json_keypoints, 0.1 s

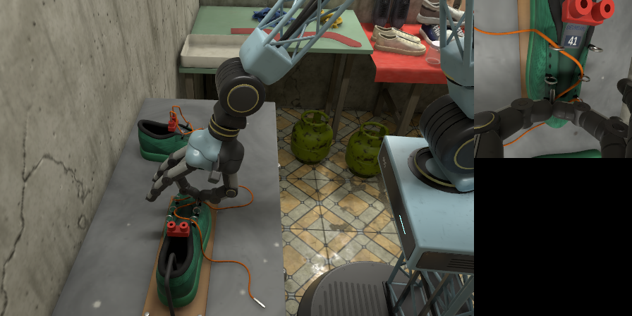R 618 141 97, 31 10 -95, 95 3 31, 0, tips 0 -12 158, 30 95 176, 0 8 160, -30 95 176. Camera 481 700 701, 7 -75 -65, -99 -10 1
{"arm": {"points": [581.5, 129.4, 210.5, 608.6, 141.2, 93.8, 627.7, 141.8, 100.0], "thumb": [0.0, -12.3, 158.0], "index": [30.3, 94.8, 176.0], "middle": [0.0, 7.8, 160.5], "ring": [-30.3, 94.9, 176.0]}}

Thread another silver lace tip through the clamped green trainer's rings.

{"arm": {"points": [581.5, 130.3, 209.6, 608.6, 142.1, 92.8, 627.6, 142.7, 99.0], "thumb": [0.0, -3.2, 151.3], "index": [30.3, 94.6, 176.1], "middle": [0.0, -8.4, 149.1], "ring": [-30.3, 94.6, 176.1]}}
